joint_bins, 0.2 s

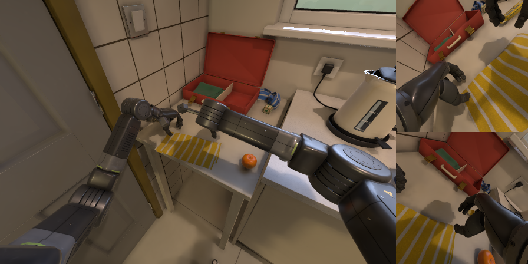R joints 82 3 -80 78 30 -90 84, 594 62 904, 16 0 -99, 97 -20 16, 35, tips 15 21 124, 24 72 125, 6 72 125, -10 40 67, -21 39 60. L joints 43 25 -10 88 42 -77 -12, 613 252 860, 13 -8 -99, -90 40 -15, 36, tips 15 -20 124, 24 -72 125, 6 -72 125, -9 -40 66, -22 -39 60. Torso joints 243. Base. Head 13 38. Camera 120 21 1337, 71 18 -68, 23 -97 -2

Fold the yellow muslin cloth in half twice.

128 128 128 128 128 128 128 94 128 128 128 128 128 128 128 128 128 128 128 128 128 128 128 133 126 126 120 127 131 126 89 127 127 127 128 128 128 128 128 128 128 128 128 128 128 128 128 128 128 128 128 128
